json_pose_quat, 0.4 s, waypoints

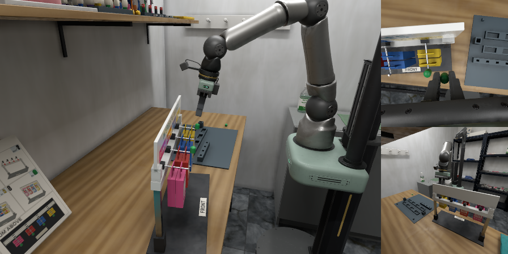R 491 260 287, 20 4 -98, 19 -98 0, 15. Base. Camera 302 1076 573, 24 -89 -38, -96 -27 1
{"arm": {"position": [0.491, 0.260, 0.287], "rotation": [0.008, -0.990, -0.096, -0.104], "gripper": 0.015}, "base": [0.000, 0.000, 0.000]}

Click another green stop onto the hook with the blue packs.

{"arm": {"position": [0.477, 0.352, 0.292], "rotation": [0.009, -0.990, -0.088, -0.113], "gripper": 0.000}}
